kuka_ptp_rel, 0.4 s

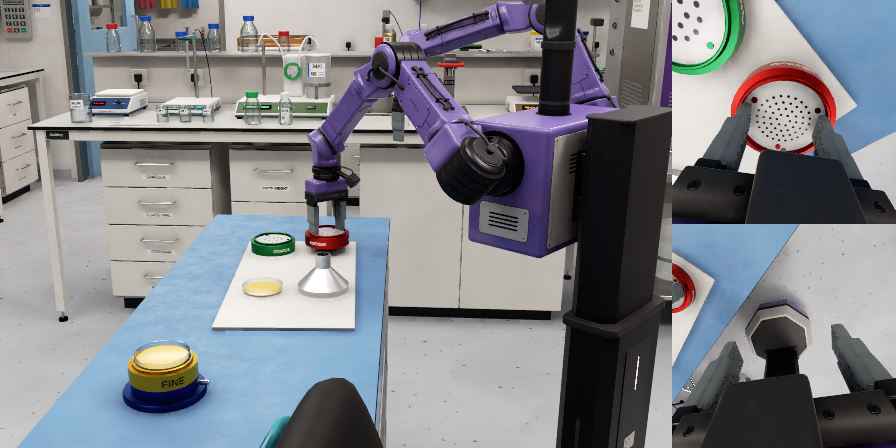R joints 158 0 20 89 17 -84 45, 509 -123 268, 0 0 -100, 0 -100 0, 94. L joints 133 -12 8 83 18 -57 16, 564 127 64, 0 0 -100, -19 -98 0, 65. Torso joints 705. Camera -724 1392 606, 68 -68 -28, -71 -70 -1

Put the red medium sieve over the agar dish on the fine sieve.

R: PTP_REL {A1 -0.23, A2 -0.04, A3 -0.02, A4 -0.25, A5 0.02, A6 -0.09, A7 0.00}
L: PTP_REL {A1 2.01, A2 0.43, A3 0.37, A4 -0.15, A5 0.64, A6 -2.66, A7 0.89}
L: GRIP(71.5)
